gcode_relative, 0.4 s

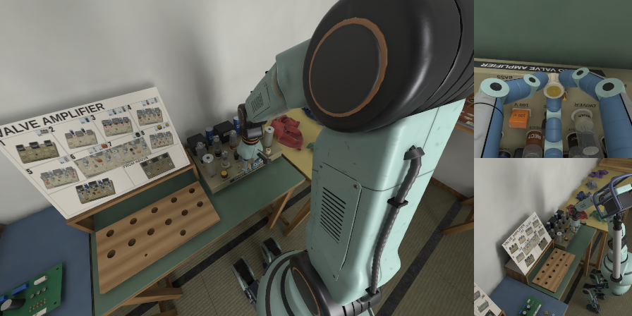R 359 -81 100, -1 -1 -100, 40 91 -1, 15, tips 0 -14 145, 14 7 146, -14 9 147. Base. Camera 43 170 629, 55 -34 -77, -52 -85 0

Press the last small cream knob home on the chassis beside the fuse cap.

G91 G1 X32.9 Y18.2 Z-2.3 A0.2 B-0.2 C1.8 S24.9
